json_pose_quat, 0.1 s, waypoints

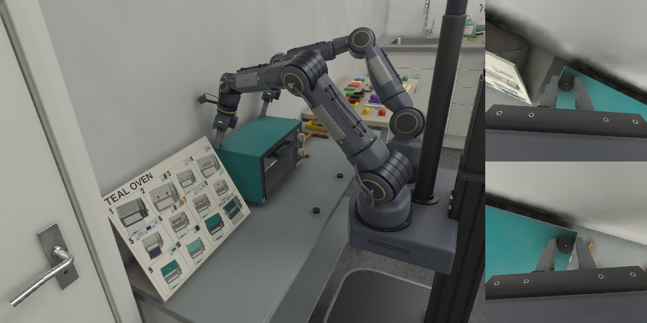R 629 -177 191, 32 12 -94, 36 -93 0, 29. L 628 163 191, 32 12 -94, 36 -93 0, 23. Base. Camera -62 1040 667, 50 -74 -45, -85 -52 -9
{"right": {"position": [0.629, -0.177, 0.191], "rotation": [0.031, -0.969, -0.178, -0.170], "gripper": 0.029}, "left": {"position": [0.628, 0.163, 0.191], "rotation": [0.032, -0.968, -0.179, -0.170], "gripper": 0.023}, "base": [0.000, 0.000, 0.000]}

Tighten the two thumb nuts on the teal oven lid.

{"right": {"position": [0.629, -0.177, 0.190], "rotation": [0.031, -0.969, -0.178, -0.171], "gripper": 0.000}, "left": {"position": [0.628, 0.162, 0.192], "rotation": [0.031, -0.967, -0.182, -0.174], "gripper": 0.000}}
